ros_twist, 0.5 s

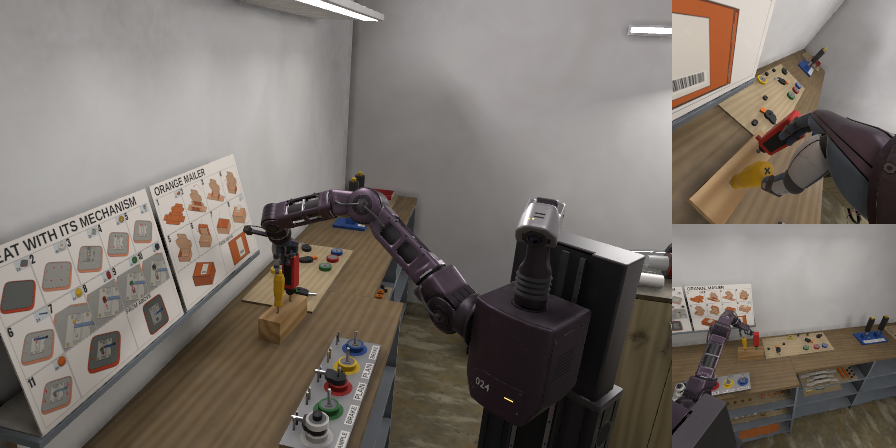R 174 -706 216, 0 0 -100, -79 -62 0, 52, tips 13 7 104, 20 71 105, 5 72 106, -8 34 55, -18 33 50. Base. Camera 939 472 817, -60 -73 -32, -78 62 4

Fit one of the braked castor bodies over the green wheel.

twist: {linear: {x: 0.000, y: 0.000, z: 0.000}, angular: {x: 0.00, y: 0.00, z: 0.00}}
gripper: {position: 0.055}
thumb: {thumb_x: 0.000, thumb_y: 0.000, thumb_z: 0.000}
index: {index_x: 0.000, index_y: 0.000, index_z: 0.000}
middle: {middle_x: 0.002, middle_y: 0.000, middle_z: -0.002}
ring: {ring_x: 0.000, ring_y: 0.000, ring_z: 0.000}
little: {little_x: 0.000, little_y: 0.000, little_z: 0.000}
cmd_vel: {linear: {x: -0.013, y: -0.012}, angular: {z: 0.002}}
